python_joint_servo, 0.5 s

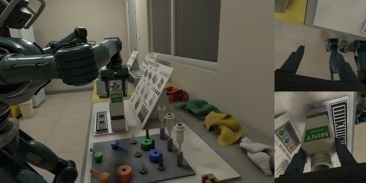R joints 93 50 -85 114 -81 82 -15, 423 -139 182, 5 25 -97, -98 18 -1, 55. L joints 103 70 -79 124 -73 107 -134, 344 286 252, 1 0 -100, -18 -98 0, 65. Torso joints 319. Base. Camera 241 -903 392, 33 91 -26, 93 -36 -5
right.servo_j([1.629, 0.865, -1.480, 1.986, -1.422, 1.425, -0.264])
right.gripper.move(0.055)
left.servo_j([1.805, 1.225, -1.376, 2.157, -1.268, 1.862, -2.334])
left.gripper.move(0.065)
torso.move(0.319)
base.move(0.000, 0.000, 0.000)

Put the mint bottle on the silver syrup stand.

right.servo_j([1.612, 0.867, -1.488, 1.994, -1.438, 1.408, -0.263])
right.gripper.move(0.049)
